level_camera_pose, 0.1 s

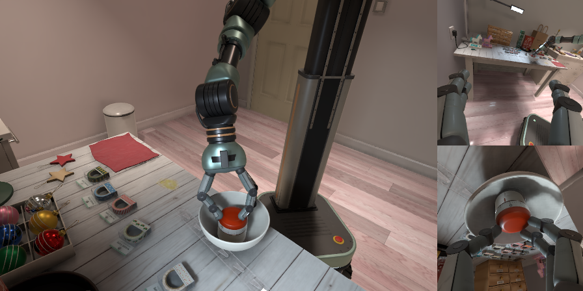R 38 390 393, 14 89 -44, 99 -12 7, 35, tips 0 -22 142, 12 36 145, -12 24 145. L 889 203 510, -86 24 -45, -51 -22 83, 126, tips 0 75 145, 12 -74 147, -12 -74 147. Camera 466, 2 50 86, 100 -4 0
R510597348514589456599488507035t500500500i500500500m500500500 L722551378414524455449478583126t500500500i500500500m500500500

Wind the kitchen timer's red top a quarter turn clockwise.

R509604351506590457599488489020t500501501i500486500m500497500 L722551377414525455449477583126
